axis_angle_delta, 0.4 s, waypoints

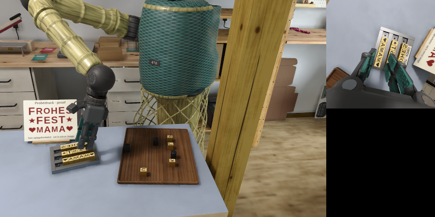R 744 42 935, 25 -19 -95, -62 -79 -1, 34. Base. Camera 1269 606 1460, -79 -40 -47, -48 88 4

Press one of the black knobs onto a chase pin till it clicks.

position: -8.4 6.6 -0.4; rotation: 0.59 0.81 0.01 14.4
base: 0.0 0.0 0.1
